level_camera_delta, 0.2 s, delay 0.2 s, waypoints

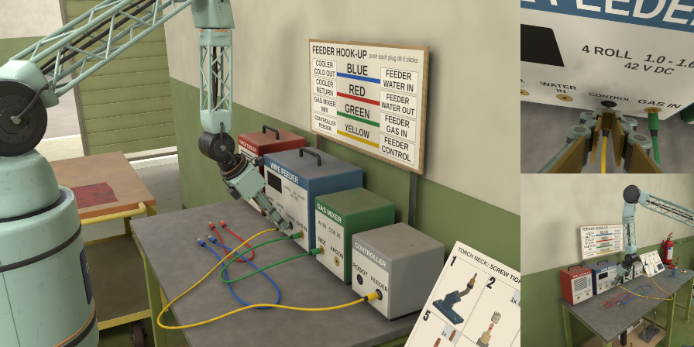R 28 647 1486, 51 83 22, 40 0 -92, 16. Camera 726, -2 31 95, 100 5 0

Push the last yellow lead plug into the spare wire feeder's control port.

R514500506500500500484
